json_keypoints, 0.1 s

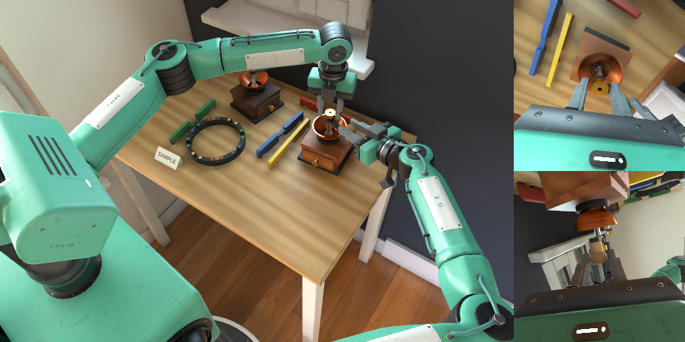R 722 -22 162, 20 96 -21, -98 21 2, 29. L 736 46 164, -1 -1 -100, 39 -92 1, 36. Base. Camera 90 -375 908, 40 47 -79, 67 -74 -9
{"right": {"points": [698.0, -136.7, 186.4, 746.6, -27.1, 161.2, 698.4, -16.7, 162.1]}, "left": {"points": [737.0, 47.5, 284.2, 746.9, 20.3, 164.4, 725.1, 72.4, 164.1]}, "base": [0.0, 0.0, 0.000]}

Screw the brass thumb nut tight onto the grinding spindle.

{"right": {"points": [698.1, -136.8, 186.1, 746.7, -27.2, 160.9, 698.5, -16.7, 161.7]}, "left": {"points": [735.8, 47.2, 284.3, 757.5, 28.0, 164.5, 713.8, 63.6, 164.1]}, "base": [0.0, 0.1, 0.000]}
